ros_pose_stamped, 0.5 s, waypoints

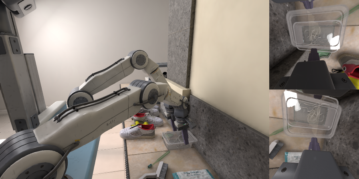R 806 173 90, 21 0 -98, 98 5 21, 0. L 797 307 86, 21 3 -98, -98 -6 -21, 0. Camera 461 -420 579, 11 96 -27, 99 -12 -3
right_pose: {position: {x: 0.8062, y: 0.1735, z: 0.0899}, orientation: {x: 0.684, y: 0.722, z: 0.071, w: 0.077}}
right_gripper: {position: 0.0000}
left_pose: {position: {x: 0.7971, y: 0.3074, z: 0.0859}, orientation: {x: -0.726, y: 0.680, z: -0.068, w: 0.081}}
left_gripper: {position: 0.0000}

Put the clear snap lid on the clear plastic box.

right_pose: {position: {x: 0.8050, y: 0.2036, z: 0.0871}, orientation: {x: 0.683, y: 0.723, z: 0.079, w: 0.072}}
left_pose: {position: {x: 0.7965, y: 0.3267, z: 0.0810}, orientation: {x: -0.726, y: 0.680, z: -0.071, w: 0.075}}
left_gripper: {position: 0.0002}
